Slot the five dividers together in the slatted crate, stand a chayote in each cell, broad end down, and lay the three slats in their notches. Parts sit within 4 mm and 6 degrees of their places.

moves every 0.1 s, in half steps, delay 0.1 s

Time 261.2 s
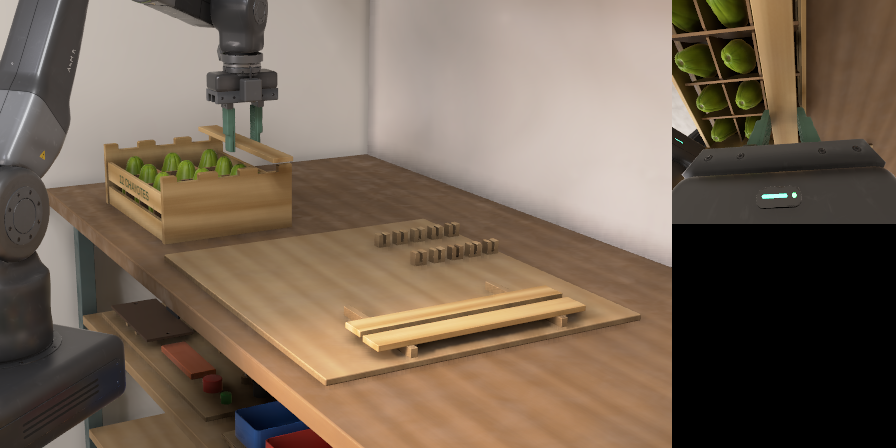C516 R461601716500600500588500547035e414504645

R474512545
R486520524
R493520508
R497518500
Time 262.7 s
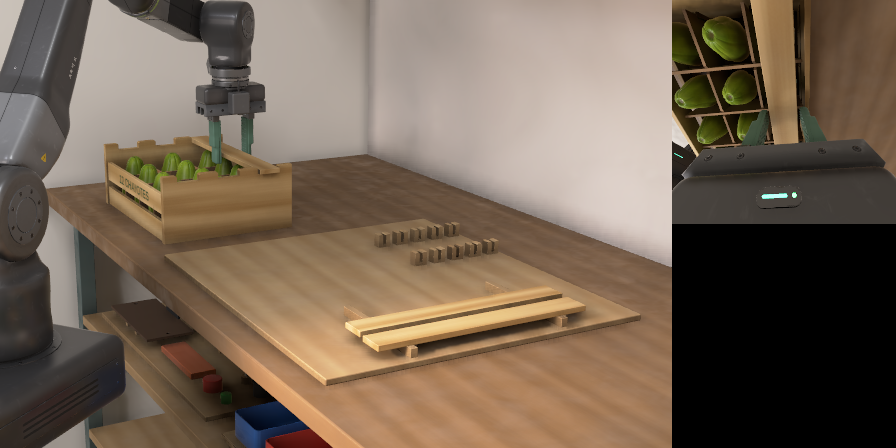C516 R457608725500600500588500547044e413510653

hold
R500482497500502500500
R500452497500504500500
R509432475500514500500
R525432438500528500500
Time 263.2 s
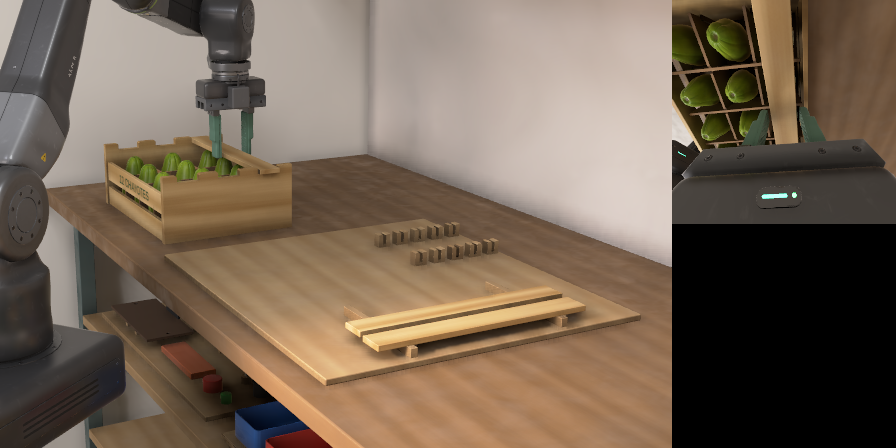C516 R457604725500600500589500545044e412508651

R540452405500536500503
R547480388500536500500
R549500381500534500500
R551506377500532500500
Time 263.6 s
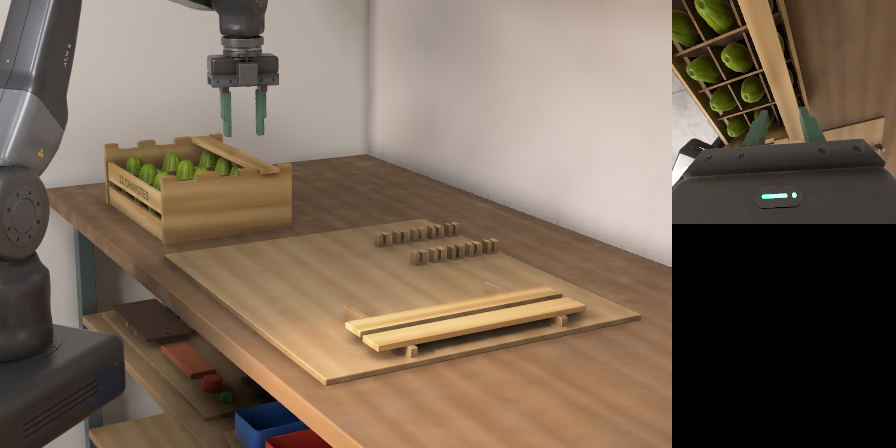C516 R465594707500600500597500523044e413500638

R551506377500532500500
R551506377500532500500
R550506378497532500500
R550504378497532500500
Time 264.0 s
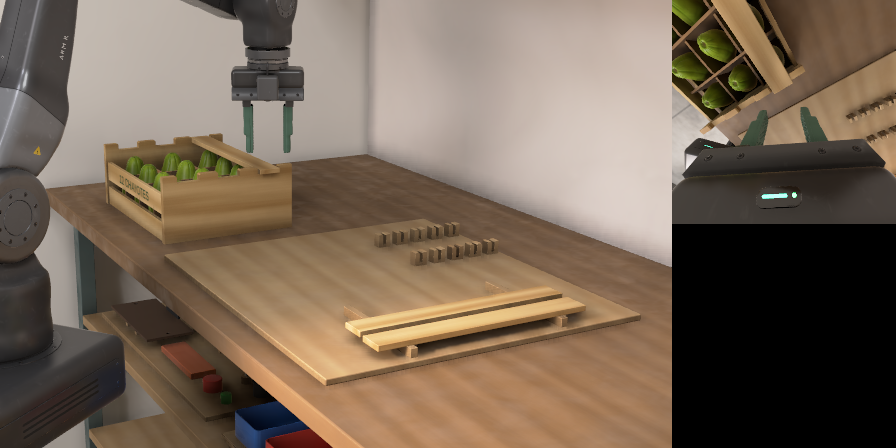C516 R476595681500600501600500499047e415495624

R551504377499532498500
R551506377499532498500
R551506377499532498500
R551504377500532500500
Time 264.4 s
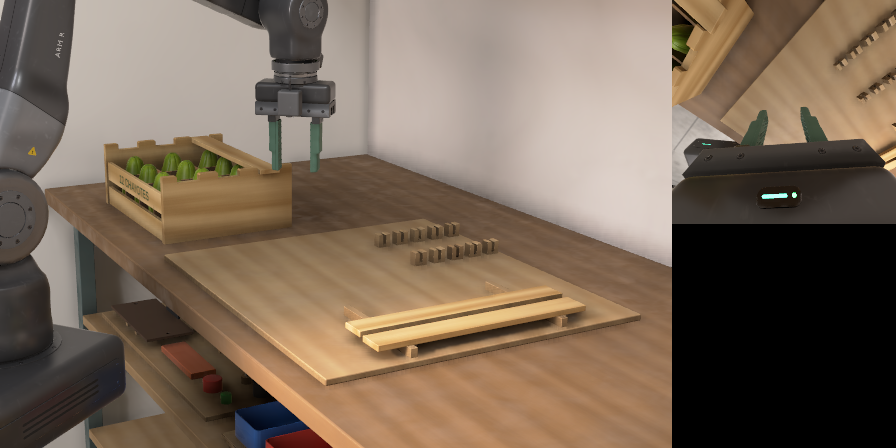C516 R487597654500600501597500475047e417492614

R551504377500532500500
R551506380497532500500
R551506380497532500500
R552506378497532500500
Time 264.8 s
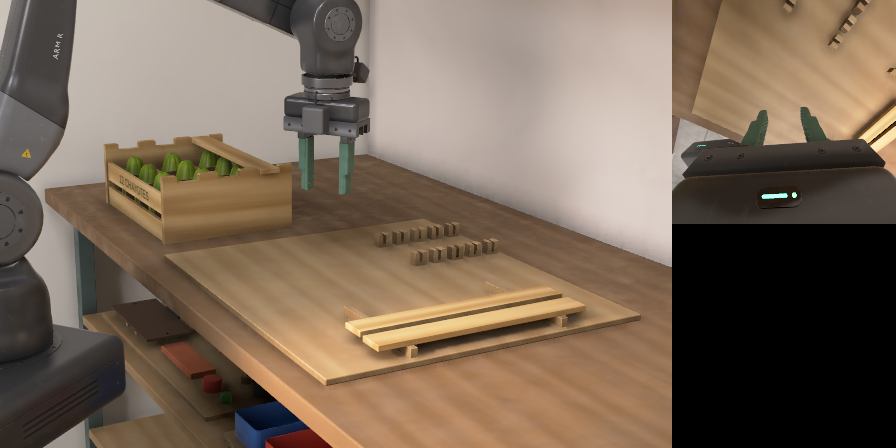C516 R498598628500600501588501453047e421492606

R551506377499532498500
R551506377499532498500
R552504378499532498500
R552506378497532500500
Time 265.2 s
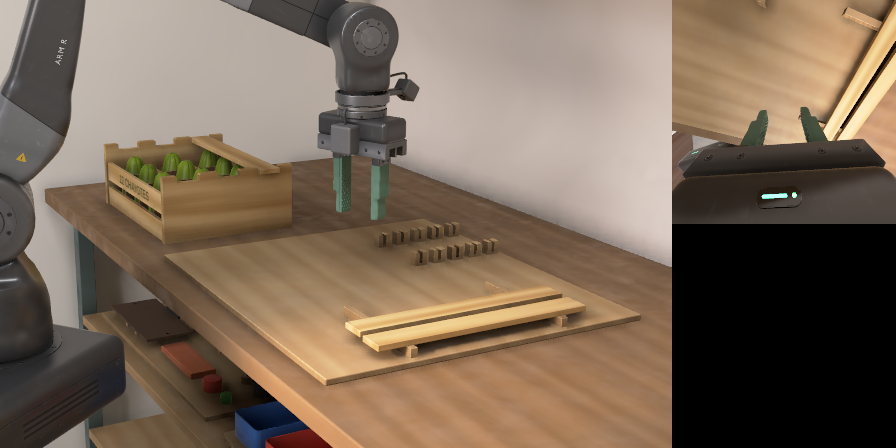C516 R509600601500600501574500433047e429494599

R550516385497534500500
R544536397497534500500
R532548424499530498500
R518546461499522498500
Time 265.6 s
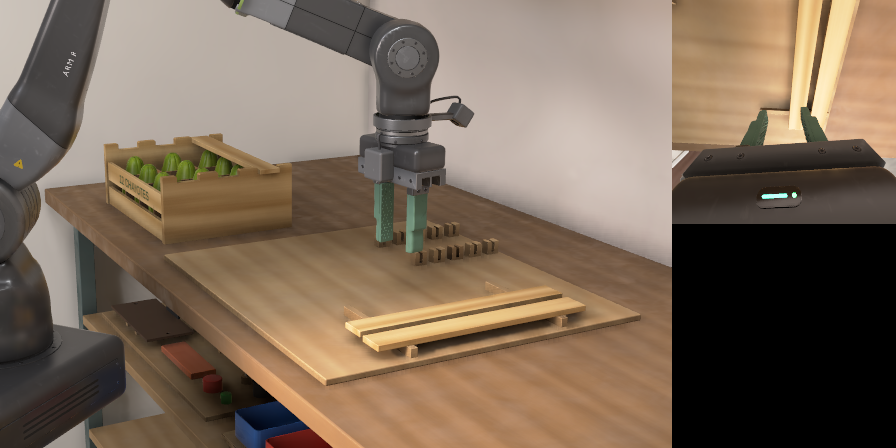C516 R520604577500600500555500417047e440499591

R504532489499514498500
R499514498
hold
hold
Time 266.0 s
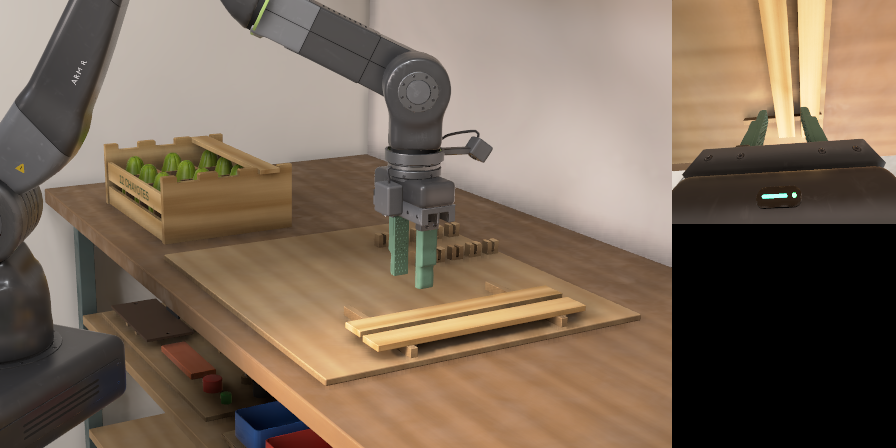C516 R522611572500600500545500411047e446502589

hold
hold
hold
R500498503
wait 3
R517508512500500500497
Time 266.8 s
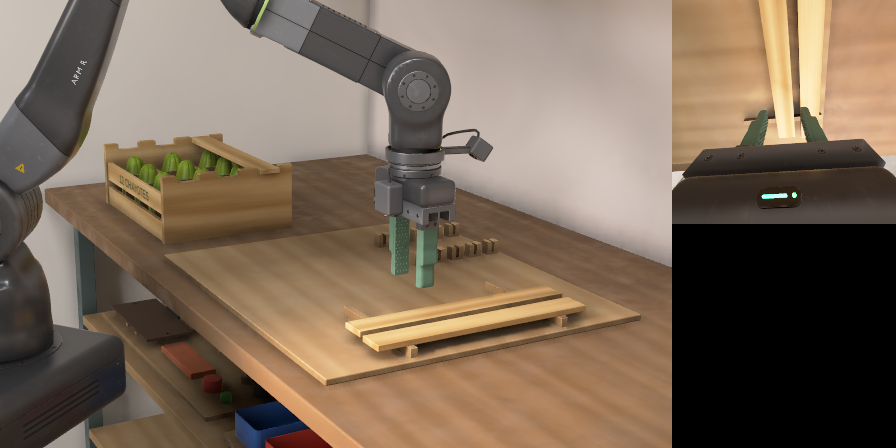C516 R522611572501600500545499411047e446502589

R538516523
R553524532501498502500
R555526535
R546532530
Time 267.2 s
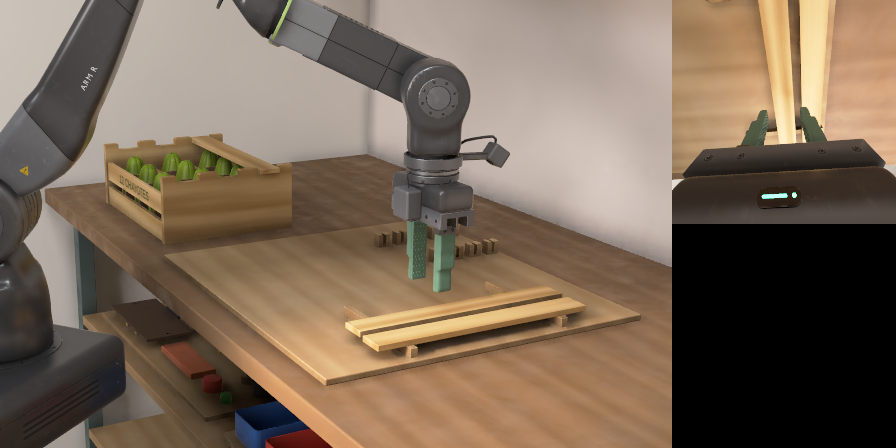C516 R529614576500600500546500411044e452506591

R533534520
R517536509
R506536505
R500528503
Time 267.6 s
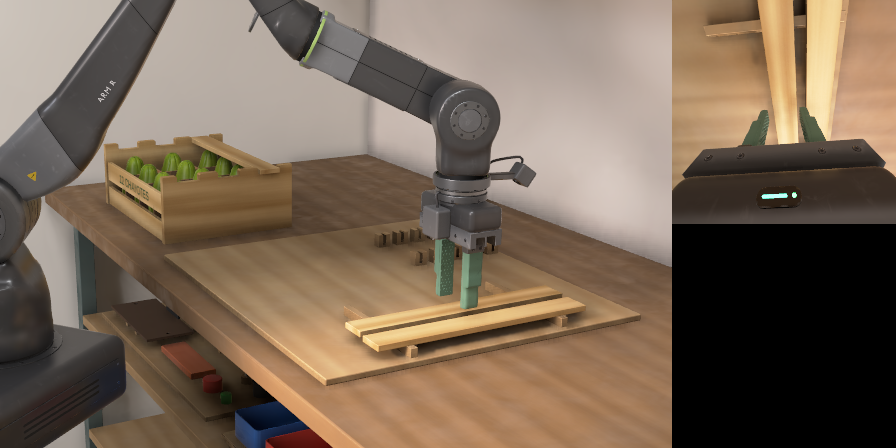C516 R537622581500600500546500411044e460513593

R498520501499500498460
R497508500499500498460
R497502500500500500460
hold
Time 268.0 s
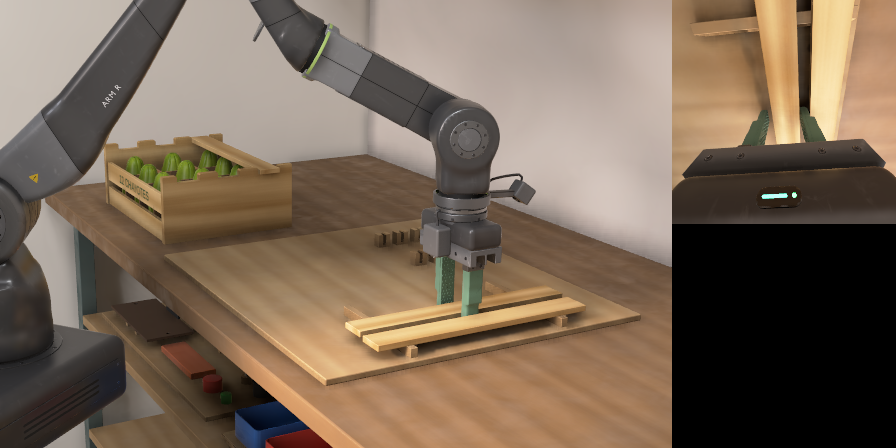C516 R537627581500600500546500411044e462514594

R499498498500500500465
hold
R497494500
R497468500
R497434502500496500500
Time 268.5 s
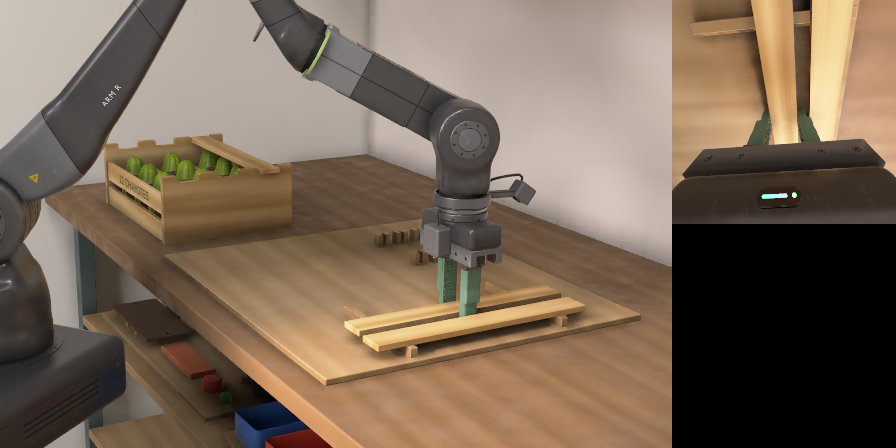C516 R537626581500600500546500411035e462514594

R490400513500480500500
R478386527500464500500
R459402555500456500500
R440434582500456500500
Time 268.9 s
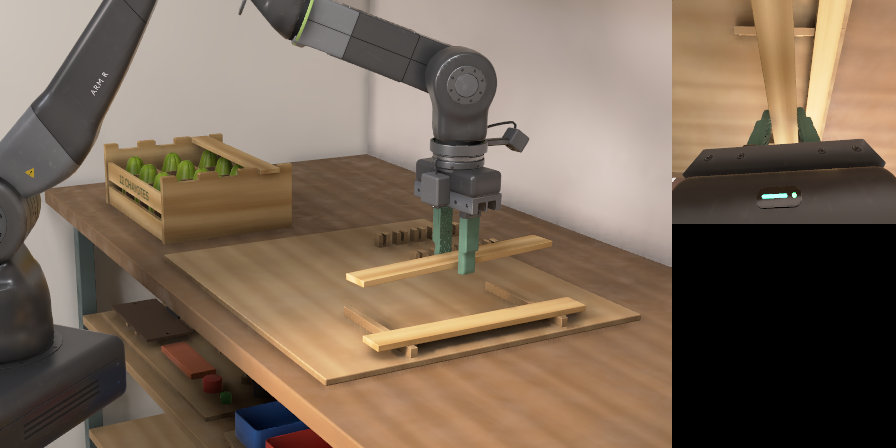C516 R535608584500600500558500419035e453507594

R426466600500458500500
R420488605501462502500
R419500608501464502500
R421502607501464502500
